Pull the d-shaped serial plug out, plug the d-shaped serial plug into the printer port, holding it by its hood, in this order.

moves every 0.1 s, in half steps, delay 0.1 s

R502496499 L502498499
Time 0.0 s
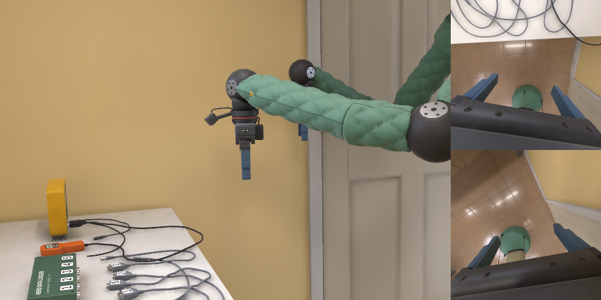C509 R564571761500600500504500600110e662563825 L511574627500600500504500600110e602538541

B501500501
B504501502
B507502504
L501498497 B511504506
B515505509
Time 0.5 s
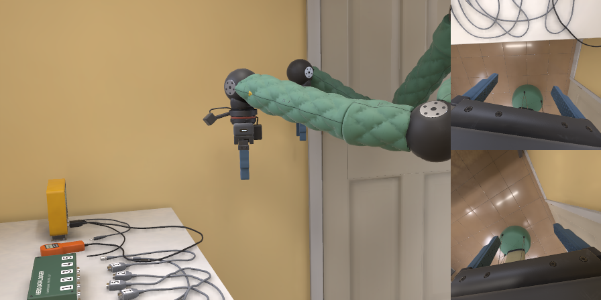C509 R560571759500600500503500600110e658563823 L509574624500600500503500600110e600538539

B520506511
B522506513
B525508514
L504496498 B528509516
R506496498 B531510517
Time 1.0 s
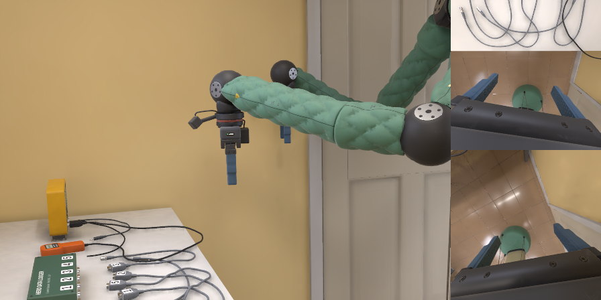C509 R544571748500600500498500600110e639563817 L499574611500600500498500600110e595538530

B533510519
B533510519
B535511521
B536511521
B536511521
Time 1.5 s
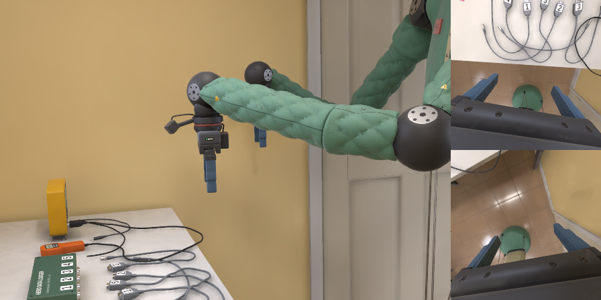C509 R519571729500600500490500600110e611563807 L485574589500600500490500600110e587538517

B536512520
B535512520
B535511520
B533510519
B531510518
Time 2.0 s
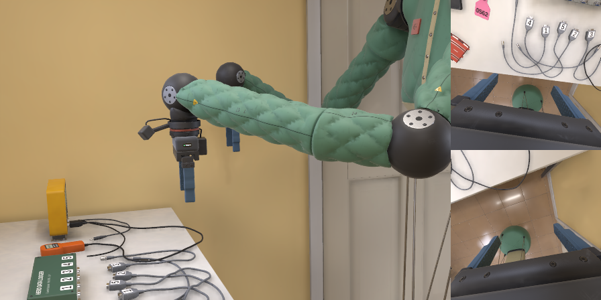C509 R500571712500600500484500599110e584563794 L475574570500600500484500599110e581538503

B529509517
B526508515
B524507514
B520506511
B517505509
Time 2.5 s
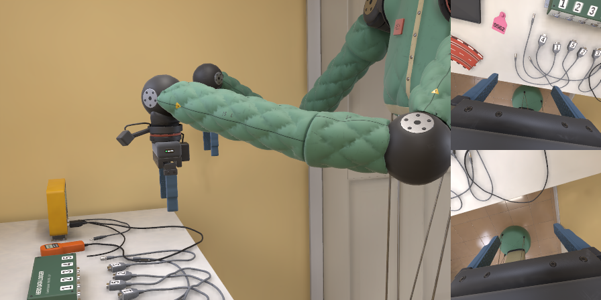C509 R484571696500600500479500598110e565563783 L467574553500600500479500598110e577538493

B513504507
B509503506
B505502503
hold
hold
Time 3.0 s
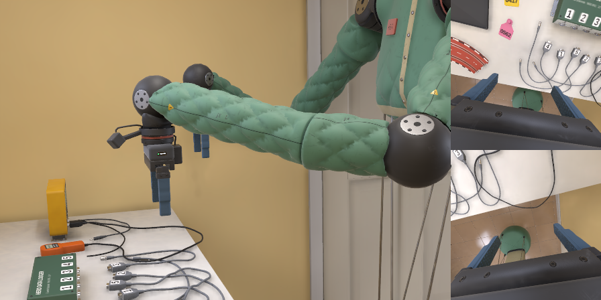C509 R481571692500600500477500597110e559563780 L465574548500600500477500597110e576538489

hold
R478506505499500503500e481482506
R453514511499500507500e469458524
R424524520498500512500e456432540
R404530525497500514500e452422540
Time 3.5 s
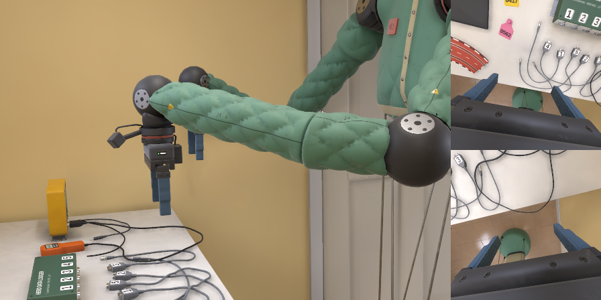C509 R472574694496600499477500597110e554555785 L465574549500600500477500597110e575538490

R393532530495500515500e458446518
R394534528496500517500e470484491
R394536526496500517500e475506476
R392536527496500517500
R392536527496500517500
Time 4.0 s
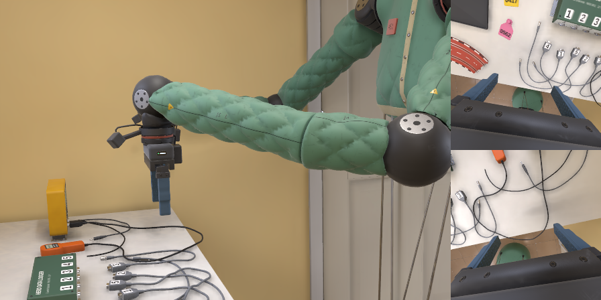C509 R444584701484599496477500597110e547548786 L465574549500600500478500597110e576538489

R391538525497500519500e474528450
R395538523497500519500
R395540525497502519500
R394542526497502519500
R396544522496500517500
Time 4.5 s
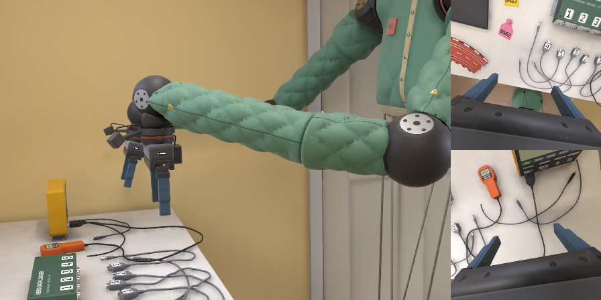C509 R416595707470595493478500597110e542552776 L465574549500600500477500597110e576538489

R398544520496500517500
R401548518497500519500
R415548514498500516500
R433544511499500513500
R452534505498500512500
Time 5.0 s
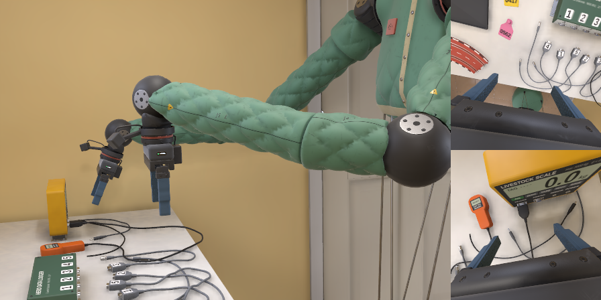C509 R393608711459591490477500597110e534555764 L465574549500600500477500597110e576538489

R472526501499500509500
R488514498
R497504497
hold
hold
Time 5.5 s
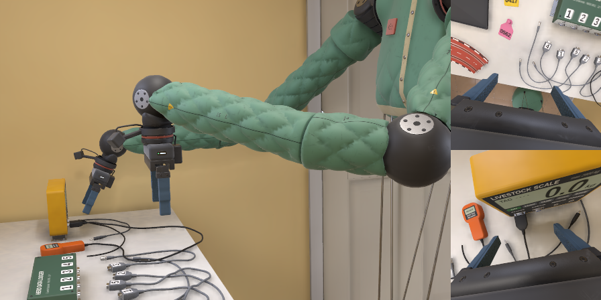C509 R388613711456589490477500597110e532556761 L465574549500600500477500597110e576538489

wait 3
R504492498
hold
R504492498
hold
hold
R488516492500500500460
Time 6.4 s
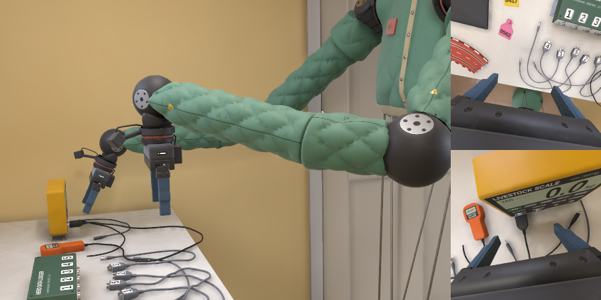C509 R389612711456589490477500597110e532556761 L465574549500600500477500597110e576538489

R475538482500500500460
R469550478500500500460
R471548482500500500460
R477540488500500500478
R486526493
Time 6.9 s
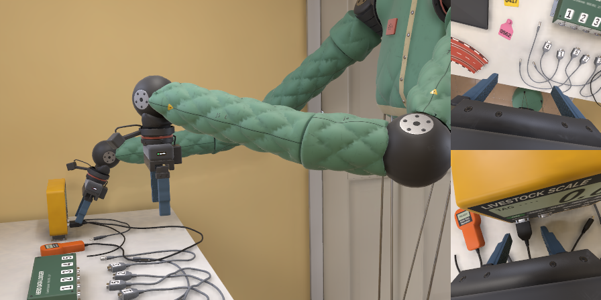C509 R382623708456589489477500597048e526557750 L465574549500600500478500597110e576538489

R495512498
hold
hold
R503496501501500502460
R502496499501500502460
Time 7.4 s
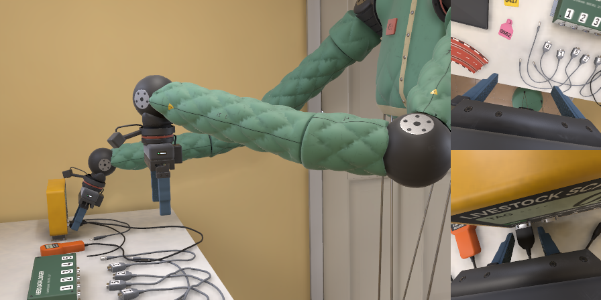C509 R380626707456589490477500597030e526557748 L465574549500600500477500597110e576538489

R502496499500500500469
hold
hold
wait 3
R507496501
R513494501
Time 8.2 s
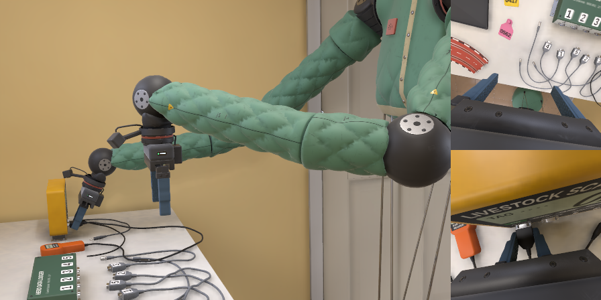C509 R380626707456589490477500597030e526557748 L465574549500600500477500597110e576538489

R519494503
R526494504
R531494506
R531494506
R519496509
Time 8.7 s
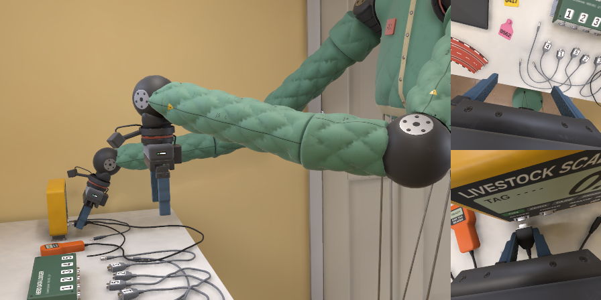C509 R385625708456589490477500597030e530558753 L465574549500600500478500597110e576538489

R510500518
R501500528
R496498536
R491496541
R486492539
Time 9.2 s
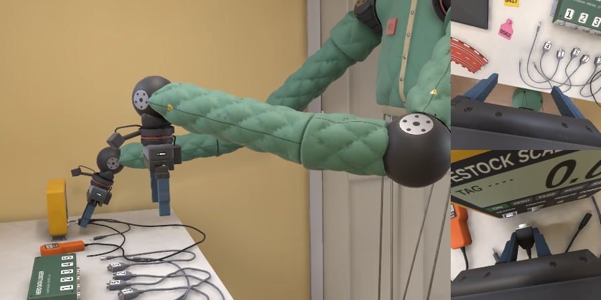C509 R384626716456589490477500597030e530557755 L465574549500600500477500597110e576538489

R486492528
R487494516
R489496505
R489496500
hold
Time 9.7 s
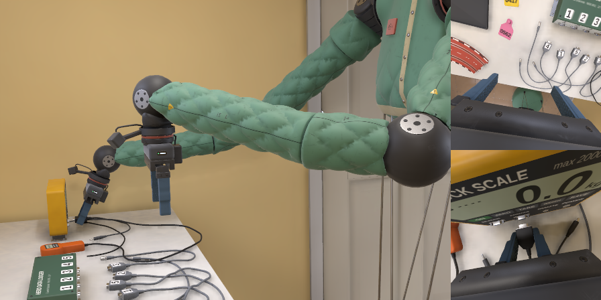C509 R380626720456589489477500597030e528555754 L465574549500600500477500597110e576538489

hold
hold
hold
hold
R499496498
R495496498
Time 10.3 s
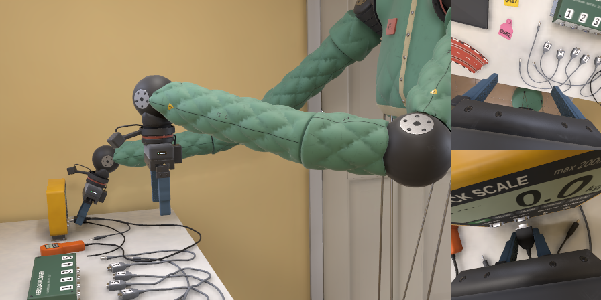C509 R380626720456589490477500597030e527555753 L465574549500600500477500597110e576538489

R494494496
R495494498
R492494497
R490494498
R488494497
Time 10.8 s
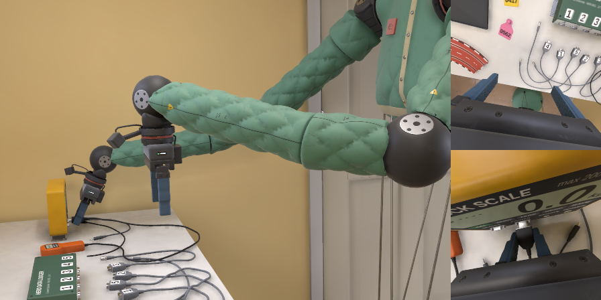C509 R378626719456589490477500597030e525554751 L465574549500600500478500597110e576538489

R485494495
R485494495
R483496496
hold
hold
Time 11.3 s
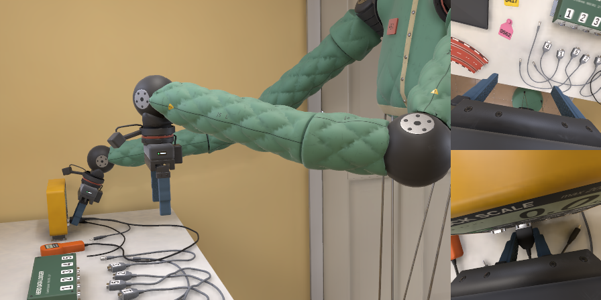C509 R377626719457590490477500597030e524554749 L465574549500600500478500597110e575538490

hold
R495494498
R502494499
R504494500
R506494499
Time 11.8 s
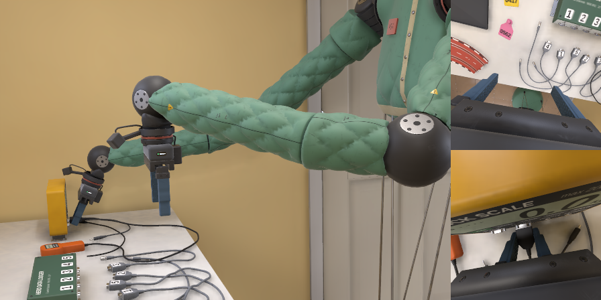C509 R377626719456589490477500597030e525554751 L465574549500600500477500597110e576538489

R506494499
hold
hold
hold
R504494498500500500512
R502494499500500500520
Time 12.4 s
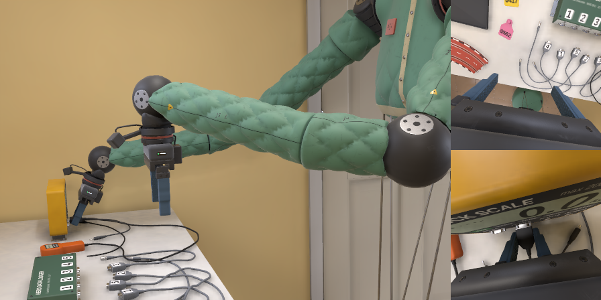C509 R377626719456589490477500597030e525555751 L465574549500600500477500597110e576538489

hold
R502494499
hold
R504494498500500500520
R511482500e490492498
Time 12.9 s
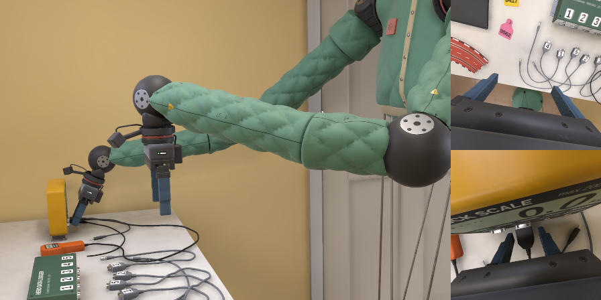C509 R377626719456589490477500597060e525554751 L465574549500600500477500597110e576538489

R521464504
R537444510
R550434509
R558432514
R560434514
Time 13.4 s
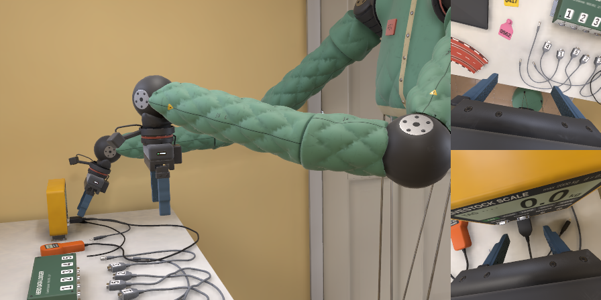C509 R385615721456589490477500597070e532554764 L465574549500600500477500597110e576538489

R559440512
R553450508
R544462507
R531472506
R519484503
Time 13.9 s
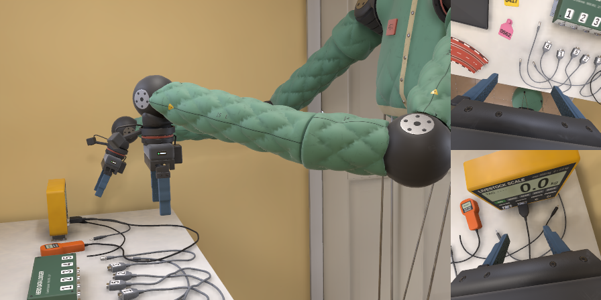C509 R397603724456589490477500597070e541552776 L465574549500600500477500597110e576538489

hold
hold
hold
hold
hold
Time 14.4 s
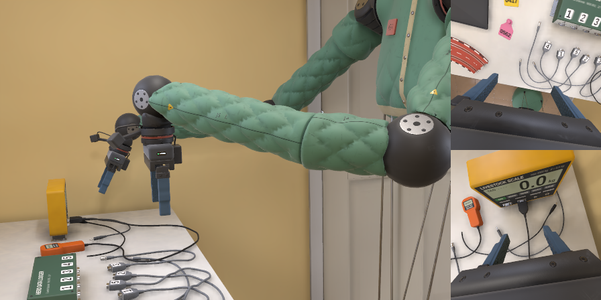C509 R399602724456589489477500597070e542552777 L465574549500600500478500597110e576538489

hold
hold
hold
hold
hold
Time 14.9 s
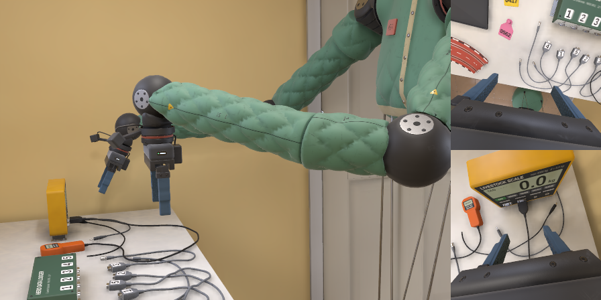C509 R399602725456589489477500597070e542552777 L465574549500600500477500597110e576538489

done
